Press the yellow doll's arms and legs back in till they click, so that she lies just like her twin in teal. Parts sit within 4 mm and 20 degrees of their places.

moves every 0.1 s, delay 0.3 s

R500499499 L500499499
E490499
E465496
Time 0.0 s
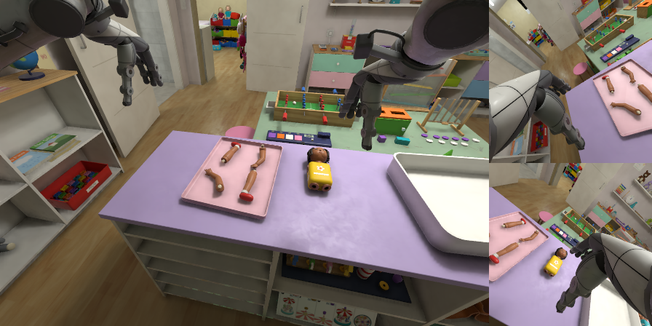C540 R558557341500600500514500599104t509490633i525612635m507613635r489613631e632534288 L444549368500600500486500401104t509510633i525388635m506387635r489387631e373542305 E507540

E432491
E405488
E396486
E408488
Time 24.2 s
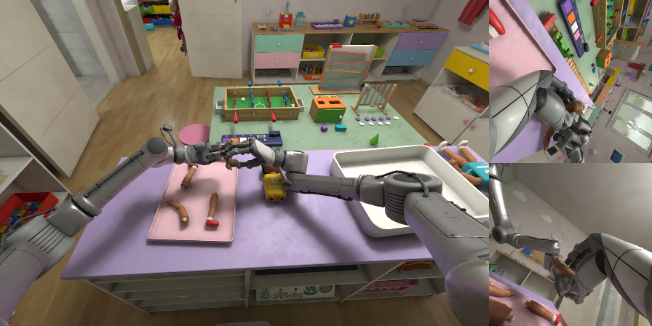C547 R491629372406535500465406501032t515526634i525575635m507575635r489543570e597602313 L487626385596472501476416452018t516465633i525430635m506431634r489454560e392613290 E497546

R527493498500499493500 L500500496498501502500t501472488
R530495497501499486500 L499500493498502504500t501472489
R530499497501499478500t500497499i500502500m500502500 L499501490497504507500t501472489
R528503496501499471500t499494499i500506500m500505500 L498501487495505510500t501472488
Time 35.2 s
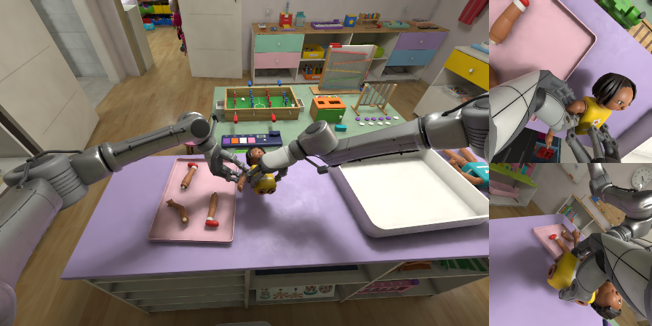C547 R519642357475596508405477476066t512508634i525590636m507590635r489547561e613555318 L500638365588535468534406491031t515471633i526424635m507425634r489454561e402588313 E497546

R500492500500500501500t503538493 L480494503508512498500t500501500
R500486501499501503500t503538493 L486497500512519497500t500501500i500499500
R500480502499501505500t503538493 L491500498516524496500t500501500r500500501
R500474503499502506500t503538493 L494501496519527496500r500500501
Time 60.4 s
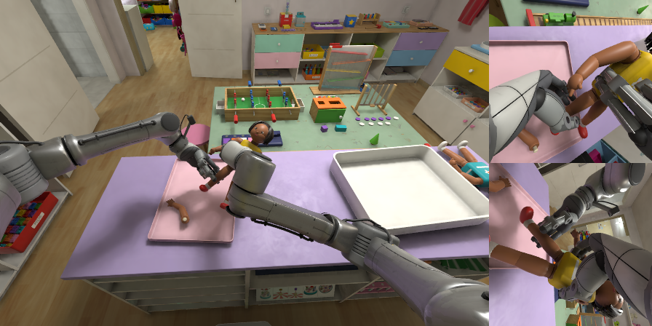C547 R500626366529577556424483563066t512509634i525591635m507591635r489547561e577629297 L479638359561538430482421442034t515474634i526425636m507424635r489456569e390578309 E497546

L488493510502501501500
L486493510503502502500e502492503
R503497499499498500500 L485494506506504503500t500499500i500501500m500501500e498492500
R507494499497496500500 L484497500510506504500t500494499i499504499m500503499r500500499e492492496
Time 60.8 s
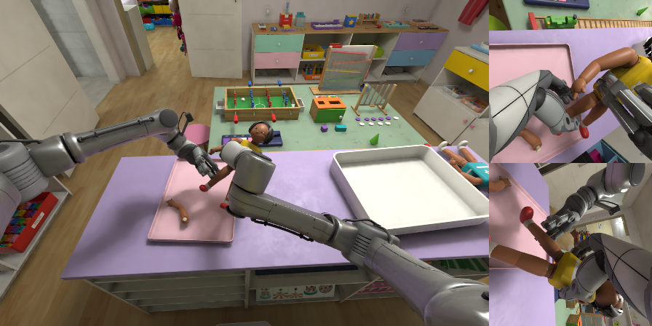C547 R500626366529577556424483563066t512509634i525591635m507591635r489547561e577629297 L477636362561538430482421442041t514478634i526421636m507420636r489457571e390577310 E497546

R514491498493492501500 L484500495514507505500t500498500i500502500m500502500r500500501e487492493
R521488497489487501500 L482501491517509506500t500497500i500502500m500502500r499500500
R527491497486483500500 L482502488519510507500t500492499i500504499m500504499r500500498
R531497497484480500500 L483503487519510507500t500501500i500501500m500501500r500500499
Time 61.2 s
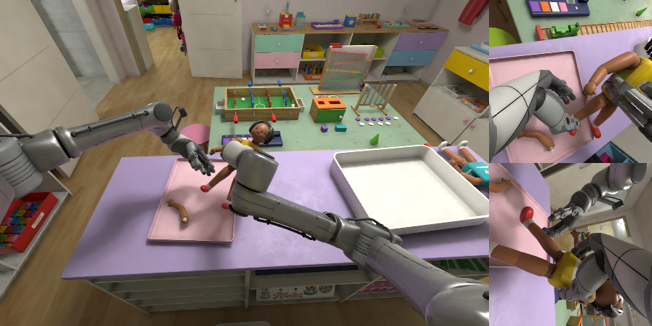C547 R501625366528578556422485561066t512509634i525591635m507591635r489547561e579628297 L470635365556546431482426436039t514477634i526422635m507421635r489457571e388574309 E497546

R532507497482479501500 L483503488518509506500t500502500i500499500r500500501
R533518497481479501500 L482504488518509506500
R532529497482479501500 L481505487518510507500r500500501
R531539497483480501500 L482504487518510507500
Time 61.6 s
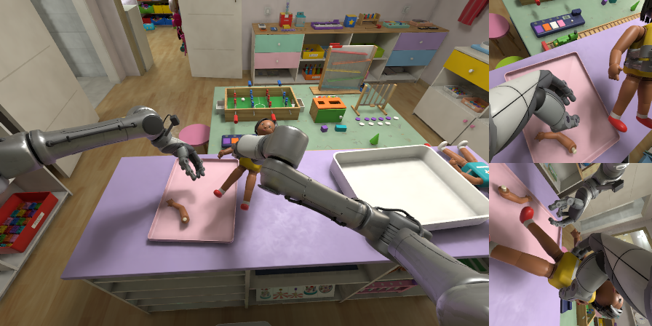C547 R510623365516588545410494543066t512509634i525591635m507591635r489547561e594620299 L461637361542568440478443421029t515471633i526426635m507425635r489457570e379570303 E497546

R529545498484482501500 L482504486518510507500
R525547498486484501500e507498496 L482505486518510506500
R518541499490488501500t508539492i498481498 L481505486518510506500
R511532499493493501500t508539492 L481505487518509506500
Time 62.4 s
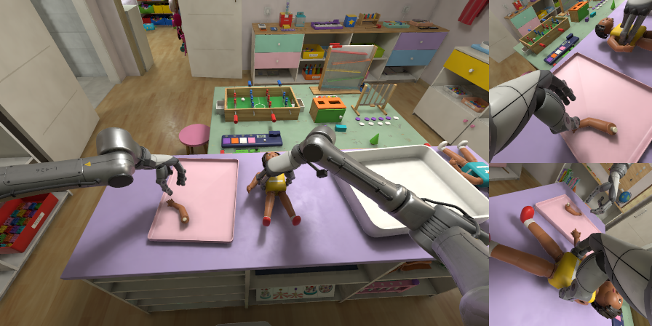C547 R530653362500600509400500496066t512509634i524591635m506591635r489547561e611612296 L444642353513597477460484410036t514475634i526423635m507423635r489457572e362569284 E497546

R501503500t509539493 L496502496506503502500
Rt509539493 L499500498
Rt509539492
Rt509539492
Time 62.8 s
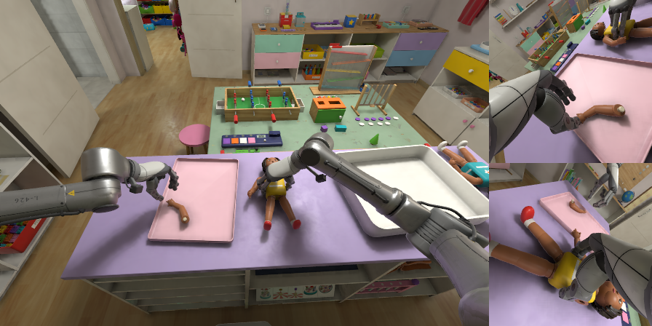C547 R531659362500600508400500496066t512509634i524591635m506591635r489547561e611614295 L438644350505600496452499412036t514475634i526423635m507423635r489457572e357571274 E497546

Rt509539492
Rt509539492
R500500499t507530496i499485499m500486498 L501500499
Rt502510500i500495500m500495500 L503504498
Rt500499500i500501500m500501500 L506508498
L511515497
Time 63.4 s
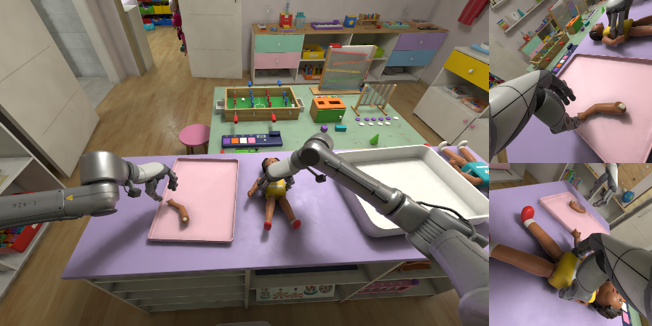C547 R531659362500600508400500495066t512509634i524591635m506591635r489547561e611614295 L437644350504600498451500413036t514475634i526423635m507423635r489457572e357572273 E497546

Ri500501500m500501500 L514520497
Rt500501500i500501500m500501500 L513522496e509519507
Rt500498500i500503500m500503500 L510522497500500500500e508517505
Rt499494500i500507500m500507500r500499503 L505519498
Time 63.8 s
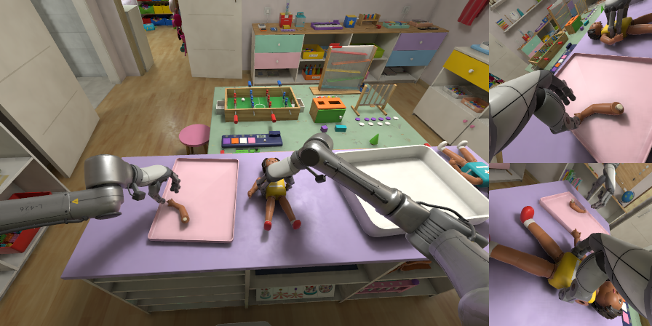C547 R531659362500600508400500496070t511507634i524593635m507593635r489547561e610614295 L440648349504600498451500413036t514475634i526423635m507423635r489457572e358576274 E497546

Rt499491499i501509500m500509500r500499505 L502516498i500501500m500502500
Rt499495500r500499506 L501512498i499500500m500501500
Rt500499500i501502500m500502500r500499506 L501507499t500496500i500502500m500502500r500500499
Ri500499500r500499505 Lt500500501i500501500r500500499
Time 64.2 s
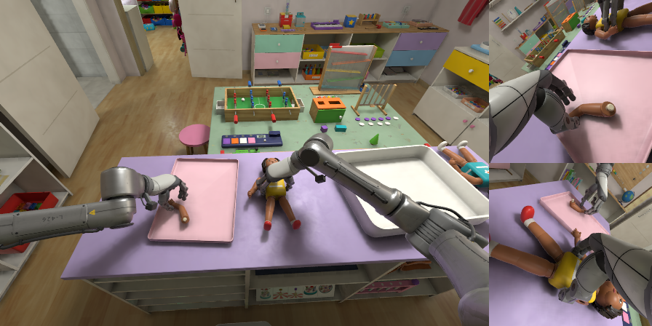C547 R531659362500600508400500496075t511505634i524596635m507596635r489547561e610614295 L444658348504600498451500413036t514475634i526423635m507423635r489457572e361584275 E497546

Ri500498500m500499500r500498504 L500500499i501500500m500501500r501500500
Rt500501500 Lt500496499i500502499m500503499r500500499
Lt501489498i499505499m500506499r500500497
Rr500500501 Lt501484496i499508499m500508498
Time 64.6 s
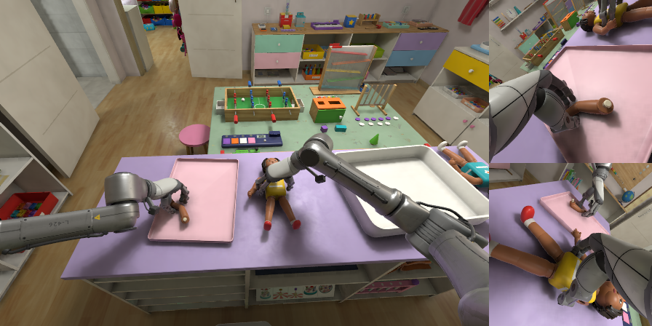C547 R531659362500600508400500496085t510500634i525602635m507602635r489545569e610614295 L444661348504600498451500413032t515473634i526425635m507425635r489457571e362586275 E497546

Lt501487497i499507499r500500497
Lt499506502i501497501m500498501r500500503
Lt499505502i500498501m500499501
Lt499498500i500501500m500502500r500500501
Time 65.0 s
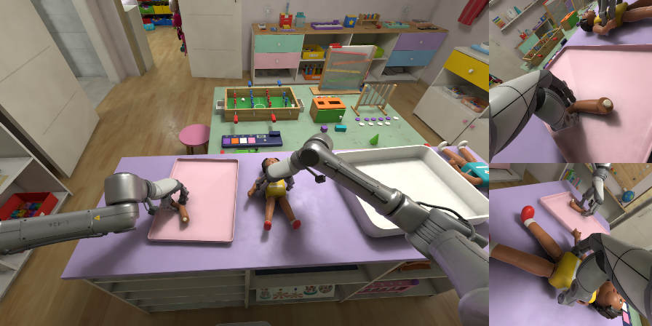C547 R531659362500600508400500496084t510501634i525601635m507601635r489543571e610614295 L444662348504600498451500413019t516465633i525429634m507431634r489457568e362587275 E497546

Lt501487496i499507498m500507498r500500497
Lt501486496i499507498m500507498
Lt500489497i500506499m499506498r500500497
Lt500490497r500500497
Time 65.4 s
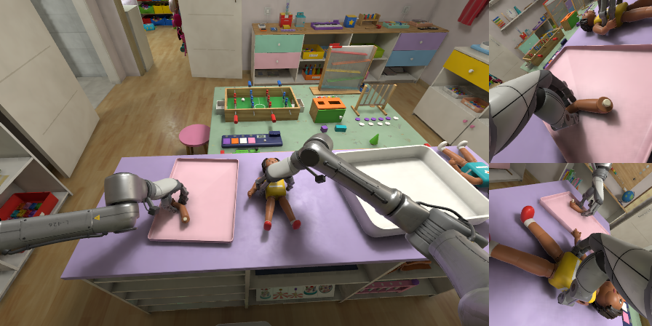C547 R531659362500600508400500496084t511501634i525601635m507601635r489544571e610614295 L444662348504600498451500413021t516467634i525429635m507431635r489457571e362587275 E497546

Lt500490497m499506498r500500497
Lt500489497i499506499m500507498r500499497
Lt500489497r500499497
R501495499 L501494499t500489497r500499497
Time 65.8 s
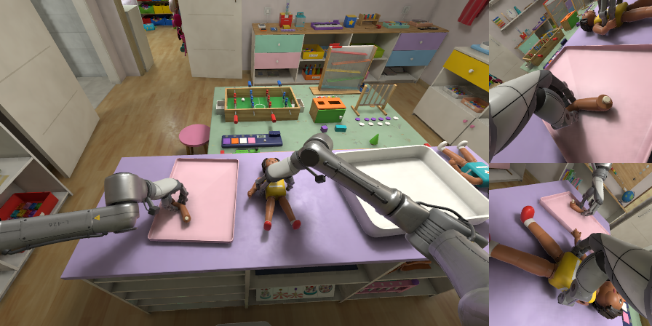C547 R531659362500600508400500496084t511501634i525601635m507601635r489544571e610614295 L444662348504600498451500413014t516463633i525432635m506433634r489457566e362587275 E497546

R501490499 L501488499t500488496i499506498
R501482498 L501478500500500498500t500487496i499507498m500507497r500499498
R500477497 L501470501500500496500t500487496
R498471497498501503500 L501463503501499491500t500487496r500498499
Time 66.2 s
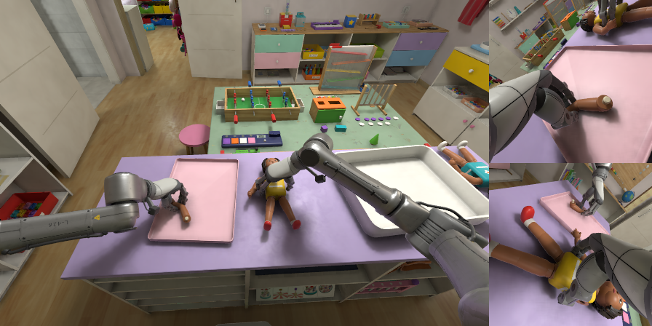C547 R531659362500600508400500496084t511501634i525601635m507601635r489544572e611614295 L444661348504600498451500413014t516463633i525432635m507434635r489456562e362586275 E497546

R494467498497501506500 L503459504502497485500t500487496
R488463499494502511500 L504458506502496479500t500487496m499507498
R482461499492503516500t500502500i500497500m500498500 L504460508502496476500t500487496
R477461499490504521500t501506500i500494500m500495500 L504463509503496474500t500487496
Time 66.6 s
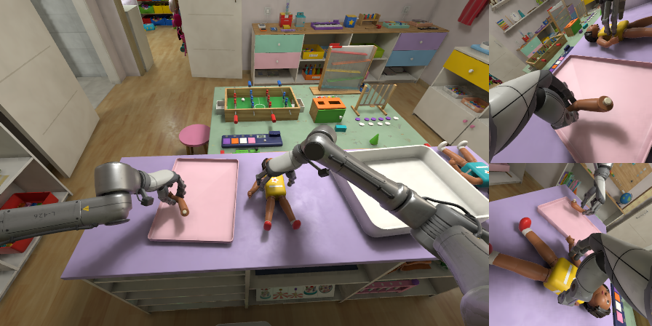C547 R531650361498600507400499496084t511501634i525601635m507601635r489544572e612611296 L445650349511599498451504413014t516464633i525433635m507434635r489454560e359579274 E497546

R474462500488504524500t501509500i500491500m500492500 L504467508503496473500t500487496
R472464500487505526500t502511500i500490500m500490500 L505471508503496473500t500487496
R471467500487505526500t502511500i500489500m500489500 L506475508503496474500t500487496i500506498
R471471500487505526500t502511500i500489500m500489500 L506479508503495474500t500487496
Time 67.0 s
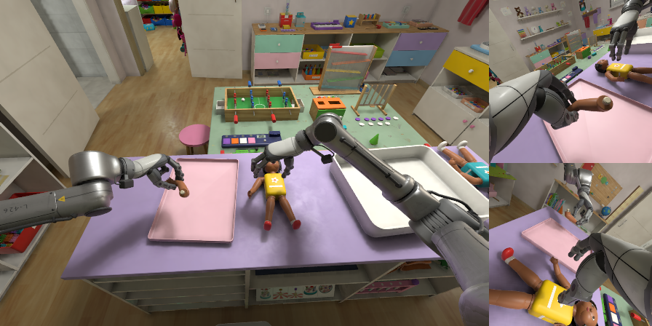C547 R523634361477597498403477501079t511503634i525598635m507599635r489544572e611610298 L448633353542591503460521411014t516464633i525433635m506434635r489453560e355575267 E497546

R471474499487505526500t500500501i501500500m500496500 L506483508503495473500t500487496
R471477499487505526500t500504500i500498500m500498499r500500499 L507488508503495473500t500487496
R470480499487505526500t500499500i500499500m500499500r501500500 L507491508503496473500t500487496m500507497
R470483499487505527500t501504500i500495500m500495500 L507495508503495473500t500487496
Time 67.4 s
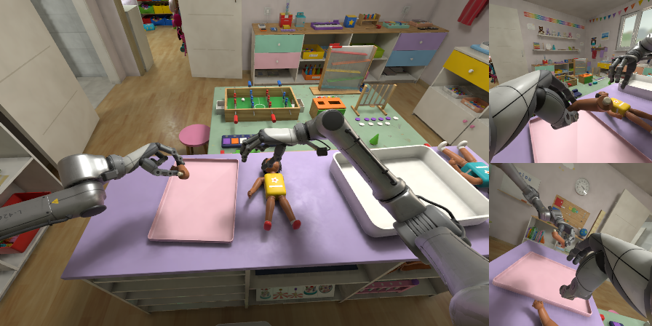C547 R509619361444581484417445515053t513516634i525585635m507586635r489544572e604616298 L451621356572569509477536410014t516464633i526433635m506434635r489453560e355583261 E497546

R469487498487505526500t501504500i500495500 L508498508503495473500t500487496
R469491498488505524500t500501500i500499500m501500500 L509502508503495474500t500487496
R469494496490505521500t500507499i500497500m500498499r499500499 L509505508503495474500t500487496
R471497495492504516500t500501500i500499500m500499500r499500500 L509508507503496476500t500487496
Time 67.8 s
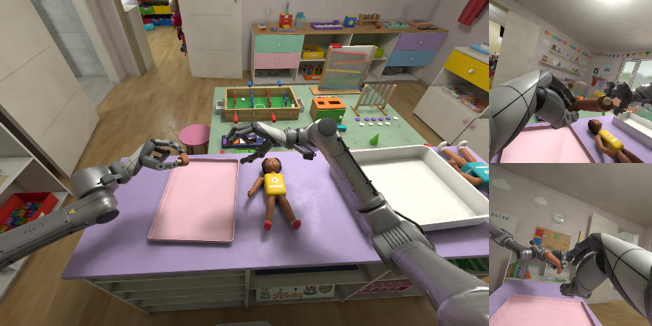C547 R496609361417551476444423532049t513518634i526583635m506583635r490544571e591627294 L454615361592536516498545410014t516464633i526433635m507434635r489453560e361601257 E497546

R474499494495502511500t500502500e476509493 L509509506502496479500t500487496
R480501495t500507499i500496499m500496499r500500498e490502500 L508507505502497484500t500487496
R488501496t500501500i500499500m500500501r501500500e499498504 L506504503501498489500t500487496
R495499498t500499500i500501500e501498503 L503501501t500487496
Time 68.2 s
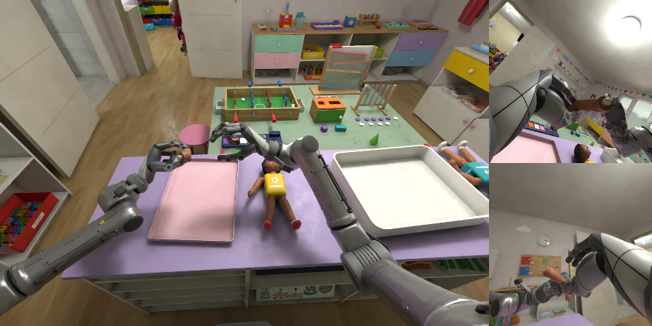C547 R482605360405520476471416546040t514523634i526579635m507580635r489544571e575637287 L458615364597500523521544413014t516464633i526433635m507434635r489453560e373619256 E497546

Rm500502501r500500501e500499502 Lt500487496
Lt500487496
Lt500487496
R501500499 Lt500487496
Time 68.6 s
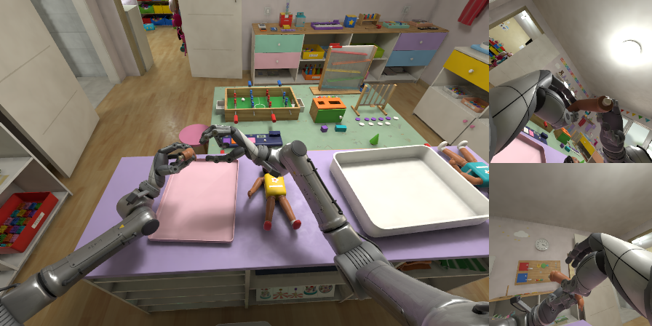C547 R476605359404516476475416548037t514525634i526578635m507579636r490544571e573637287 L459617366595483526531541414014t516464633i526433635m507434635r489453560e380625256 E497546

R498500498500501501500e500499501 Lt500487496
R495500497500501502500e500498502 Lt500487496
R490500496500501502500e498498503 Lt500487496e504503500
R486501496500501502500e494500502 Lt500487496
R484501495e494499503 Lt500487496
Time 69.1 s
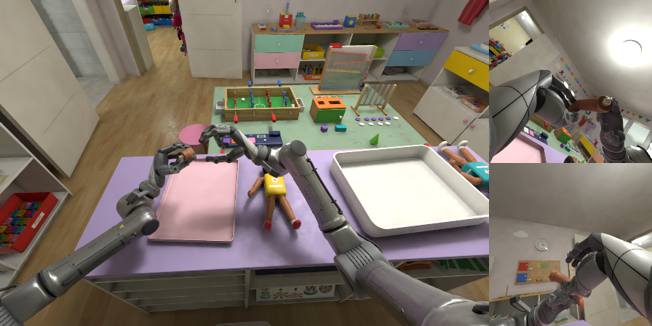C547 R475605359404515477475416548040t514523634i526579635m507580636r489544571e573637287 L459617366595483526530541414014t516464633i526433635m507434635r489453560e380625256 E497546

R484501495500501501500e497497505 Lt500487496
R487501495e497497505 Lt500487496
R489501496t500501500i500499500m500498499e494499503 Lt500487496
R492500497i500501500m500499499e493500502 Lt500487496
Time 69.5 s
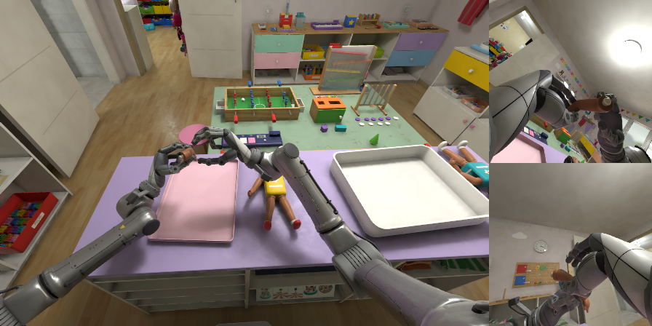C547 R470606357403513478478415549040t514523634i526579635m507580636r489544571e572637288 L459617366595483526530541414014t516464633i526433635m507434635r489453560e381626256 E497546

R495500498t500508499i500497500m500496499r500500499e495500502 Lt500487496
R498499498t500501500i500499500m500499500r500500501 Lt500487496
Ri500500501m500500501 Lt500487496
Rt500509498i499496499m500496499r500500499 Lt500487496
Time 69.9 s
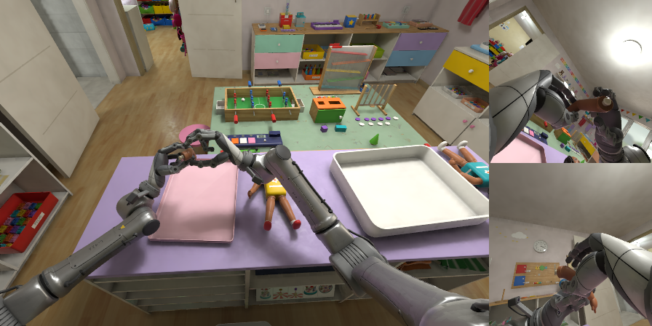C547 R464607356403512479479415549039t514523634i526579635m507578635r489544571e570636289 L459617366595483526530541414014t516464633i526433635m507434635r489453560e381626256 E497546

Rt500499500i500499500m500500501r500499500 Lt500487496
Rt500502501i500496500m500496500r500499500 Lt500487496
Rt500499502i501497501m500497501r500500501 Lt500487496
Rt500502501i500496500m500495500 Lt500487496
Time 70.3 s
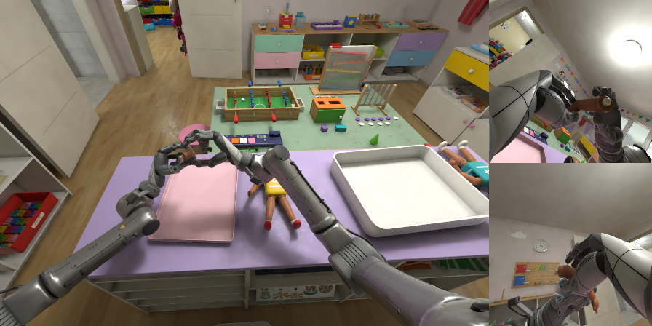C547 R464606356403512479479415549035t515526634i525578636m507577635r489544571e570636289 L459617366595483526530541414014t516464633i526433635m507434635r489453560e381626256 E497546

Rt501505500i500494500m500495500 Lt500487496
Rt501506500i500494500m500495500 Lt501487496
Ri500495500m500495500 Lt501487496
Rt500500499i500499500m500495500 Lt501487496
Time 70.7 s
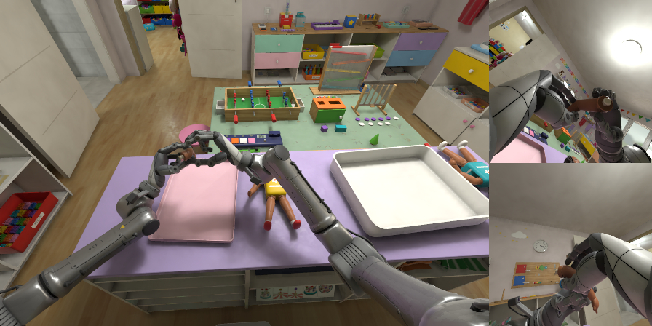C547 R464607356403512479479415549027t515529635i526573636m507572635r489543572e570636289 L459617366595483526530541414014t516464633i526433635m507434635r489453560e381626256 E497546

Rt501513496i499493498m500495498r500500499 Lt501487496
Rt503527490i498487495m499489494r500500497 Lt501487496
Rt504537485i497482494m499485492 Lt501487496
Rt504535485r500500497 Lt501487496
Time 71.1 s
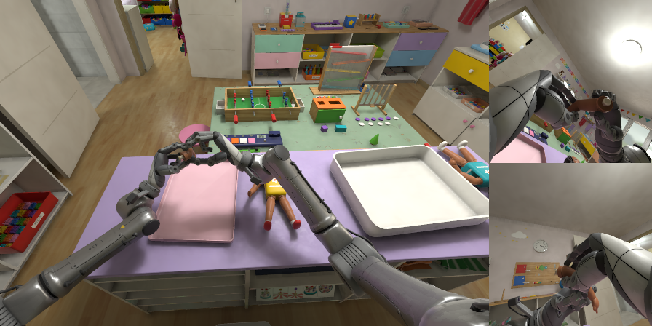C547 R464607356403512479479415549021t515531635i526569636m507568636r489543572e570636289 L459617366595483526530541414014t516464633i526433635m507434635r489453560e381626256 E497546

Rt504534486i497483494m499485493r500500497 Lt501487496
Rt504534485i497482493r500500497 L501499499t501487496
Rt504534485r500500497 Lt501487496
Rt503534485m500484492r500501497 Lt500490497i499504499m500506497
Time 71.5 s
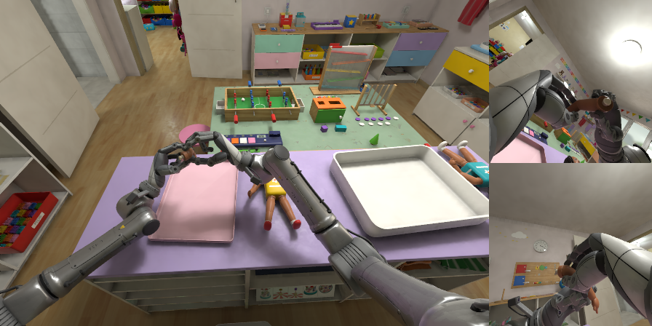C547 R464607356403512479479415549018t516533634i526568635m506567635r489543569e570636289 L459617366595483526530541414014t516464633i526433635m507434635r489453560e381626256 E497546

Rt503533486r500501497 Lt500497499i500501500m500502499
Rt503533486r500501497 Lt500501500i500499500m500499500
Rt503533486r500501497
Rt503533486 Li500499500m500499500
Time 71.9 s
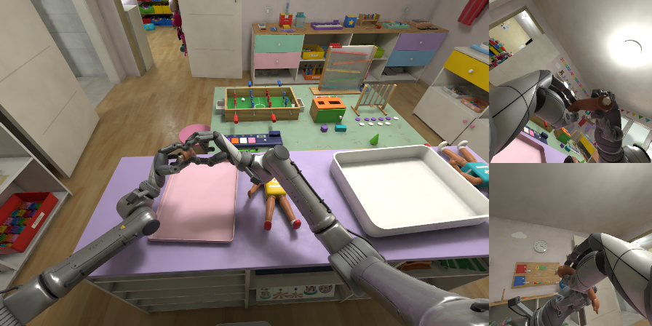C547 R464606356403512479479415549018t516534634i525568635m506567635r489544565e570636289 L460617366595483526530541414014t516464633i526433635m507434635r489453560e381626256 E497546

Rt503533486r500501499 Lt500501500i500499500m500499500
Rt503533486r500502499 Lt500502500i500497500m500497500
Rt503533486 Li500498500
Rt503533486 Lt500502500i500499500m500497500r500501502
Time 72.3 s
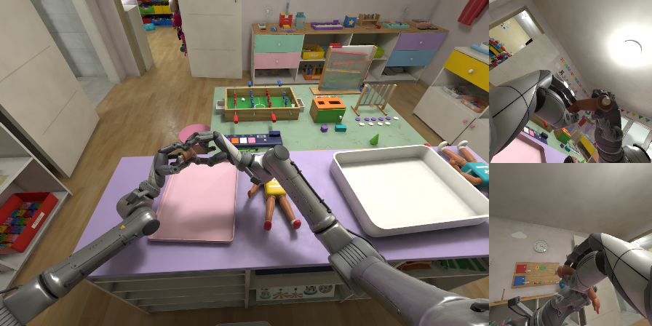C547 R464607356403512479479415549018t516534634i525568635m507567635r489545561e570636289 L460617366595483526530541414017t516466634i526432635m507433635r489453560e381626256 E497546

Rt502533486 Lt500502500m500498500r500502505
R502499499t502533486 Lt499503500i500499500m500497500r500503507
R506498500t502533486 L497500498t499506500i500495500m500495500r500502507
R511498501t502533486 L492500497r500501506
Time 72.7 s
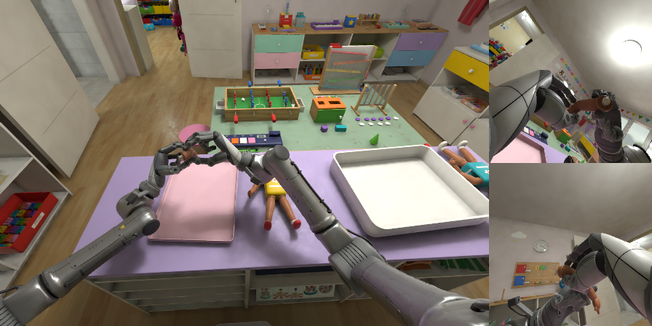C547 R464607356403512479479415549018t516534634i525568635m507567635r489547560e570636289 L459617366595483526530541414022t516468634i526429635m507430635r489454561e381626256 E497546

R521498503497500499500t502533486 L487502495501500501500
R530498505493501497500t502533486 L487503494502502503500
R537498506487503494500t502533486e547488502 L496504495503505508500r500500501
R542499507482504492500t502533486e561478505 L508504498506508513500t500503500i500497500m500498500
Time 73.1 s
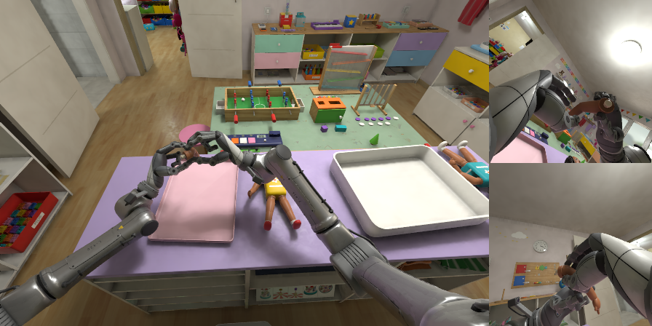C547 R466606356403512479479415549018t516534634i525568635m507567635r489547560e571636288 L458617366595483526530541414031t515473634i526426635m507425635r489457569e380625255 E497546

R545500507478504490500t502533486 L523505501509511519500t499506500i500494500m500494500
R545501507477504489500t502533486 L535505503510514524500t499509500i500491500m500491500
R545501507476505488500t501533486 L542504504511515526500t498510500i500490500m500489500
R545501507476505488500t501533486e566417519 L544504504512515527500t498511500i500489500m500489500
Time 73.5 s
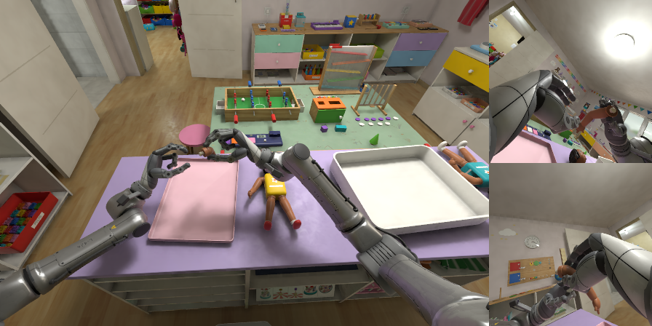C547 R480606359403516480474427564018t516534634i525568635m507567635r489547560e590631289 L456620364598492519520548415034t515474634i526424635m507424635r489457571e374618259 E497546

R545501507476505488500t501533486e553410518 L544504504511515527500t498511500i500489500m500489500
R546501508476505488500t501533486i499483494e540409515 L545504504511515528500t498511500i500489500m500489500
R546501508476505488500t501533486 L545505503512515528500t498511500i500490500m500489500
R545501508475505488500t501533486i498483494 L546504503512516527500
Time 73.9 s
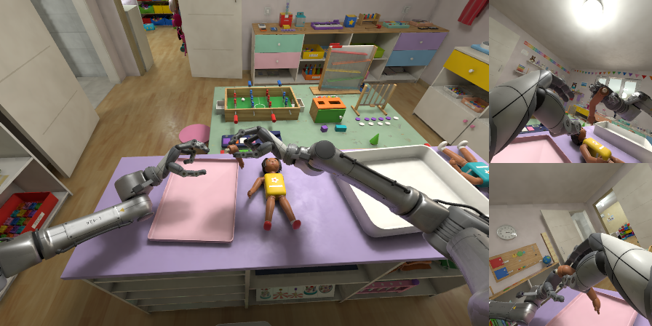C547 R498608362405525479470458586018t516534634i525568635m507567635r489547560e620605294 L472624365597525500484562423057t513485634i526412635m507412635r489457571e373606277 E497546

R545501508475505488500t501533486 L546504503511516527500
R545500508476504487500t501533486 L548504502512515528500t500501500
R545501508476504487500t501533486 L547505501512515528500
R544501508476504487500t501533486 L547505501512515527500
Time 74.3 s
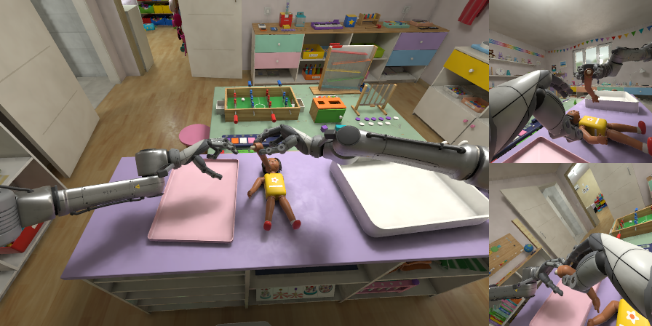C547 R517609365408531476473496596018t516534634i526568635m507567635r489547560e634569298 L490628366579561488445560442083t511499634i526400635m507399635r489457571e380589298 E497546

R544502508476504487500t501533486 L547506501512515527500
R543502508476504487500t501533486e495476503 L546506501512515526500
R539502507478504488500t501533486e493483506 L543505500511514525500
R534501506481503490500t501533486e492487507 L538505500510512522500
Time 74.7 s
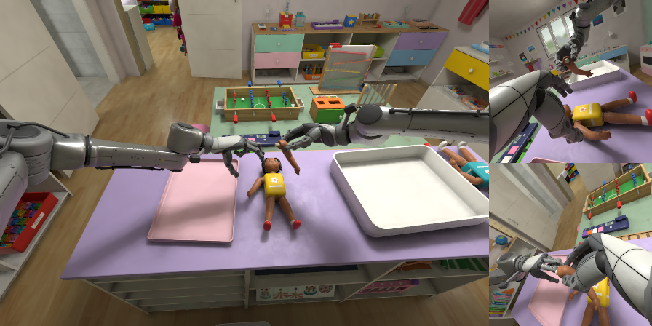C547 R537610369412536470483535592018t516534634i526568635m507567635r489547560e636548296 L508632367546588487415540467085t510500634i526399635m507398635r489457571e400566318 E497546

R525500504485502492500t501533486e492495509 L527503500508509517500
R514499502490501494500t501533486e493499509 L517501499505506511500
R504500500t500533486e495502507 L507500499
Rt500533486e497502504 L502499498501501501500
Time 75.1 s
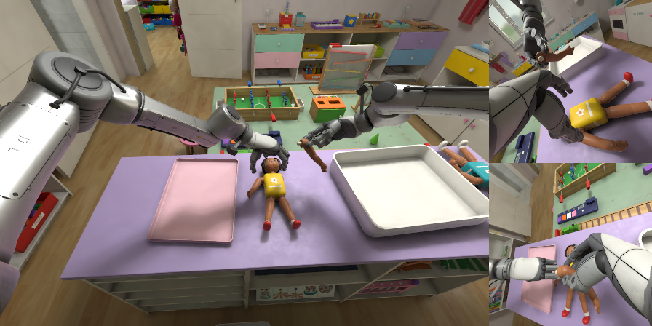C547 R554611372415539464496564577018t516534634i526568635m507567635r489547560e634540297 L525636368511599496401510490085t510500634i526399635m507398635r489457571e431545328 E497546

R498500499500499499500t500533486
Rt500533486
Rt500533486
Rt500533486
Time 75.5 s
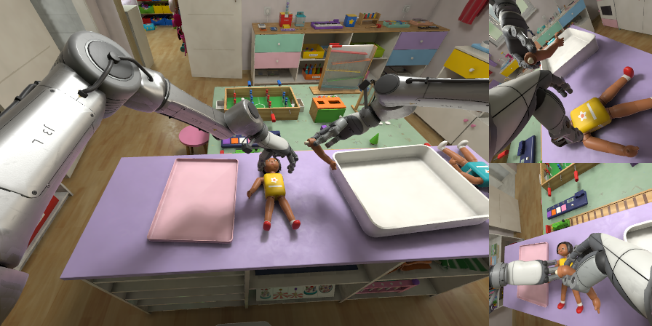C547 R558612372417539461501571570018t516534634i526568635m507567635r489547560e633538298 L529637368500600500400500495085t510500634i526399635m507398635r489457571e442540329 E497546

Rt500533486 L499499499
R497498498t500533486 L498499499
Rt500533486 L497499499
R498498499t500533486
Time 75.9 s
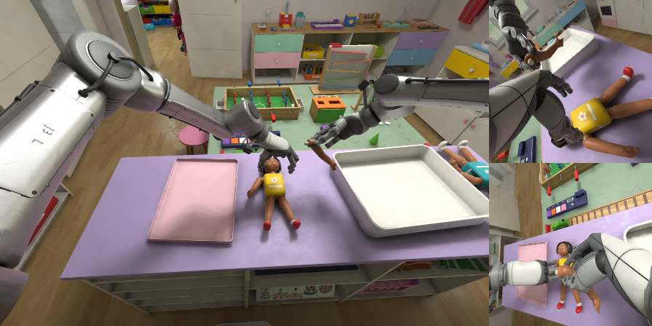C547 R559612372417540460501571570018t516534634i526568635m507567635r489547560e633539298 L529637368501600500400501495085t510500634i526399635m507398635r489457571e442540329 E497546

Rt500533486
Rt500533486
Rt500533486
Rt500533486 L499501498
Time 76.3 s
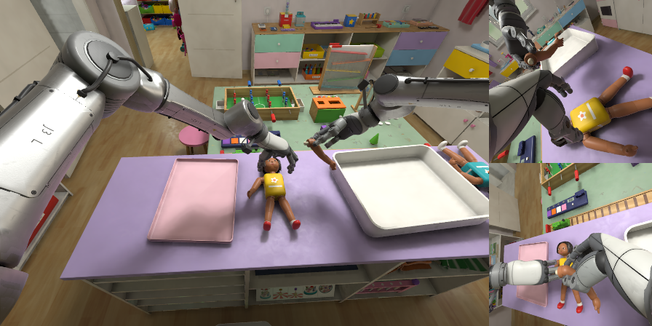C547 R558612372417540460501571570018t516534634i526568635m507567635r489547560e633539298 L529637368501600500400501495085t510500634i526399635m507398635r489457571e442540329 E497546

Rt500533486 L500505496
Rt500533486 L501510493500500501500
Rt500533486 L501516490500501501500
Rt500533486 L502521489
Rt500533486 L502524489500501500500
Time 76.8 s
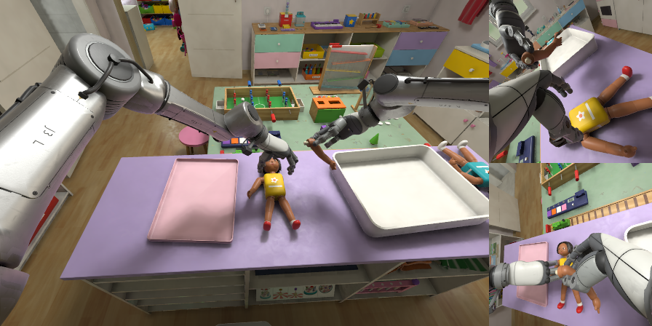C547 R558612372417540460500571570018t516534634i526568635m507567635r489547560e633539298 L529639367501600500400501495085t510500634i526399635m507398635r489457571e442541329 E497546

Rt500533486 L501523492
Rt499533486 L500521495
Rt499533486 L499519497
Rt499533486 L499517498
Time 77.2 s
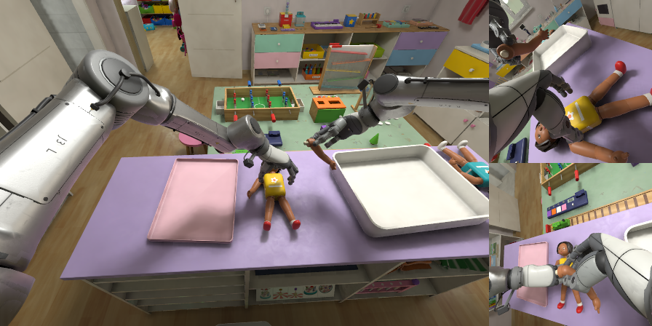C547 R558612372417540461501571570018t516534634i526568635m507567635r489547560e633539298 L530648363500600500400500497085t510500634i526399635m507398635r489457571e443547329 E497546

Rt499533486 L499514499t500497500i500502500m500503500
Rt499533486 L499510499t500495500i500504500
Rt499533486 L499505499t500499500i500502500m500501500
Rt499533486 Lt500499500m500501500
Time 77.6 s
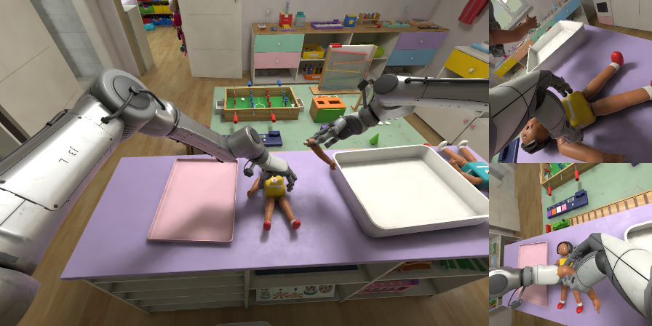C547 R558612372417540460501571570018t516534634i526568635m507567635r489547560e633539298 L530656363500600500400500497085t510500634i526399635m507398635r489457571e444554329 E497546

Rt499533486
Rt499533486 Lt500498500i500503500
Rt499533486 Lt501495500i500506500m500505500
Rt499533486 Lt501495500i500507500
Rt499532486 Lt501495500i500506500m500505500
Rt499532486 Lt501495500i500501500m500505500
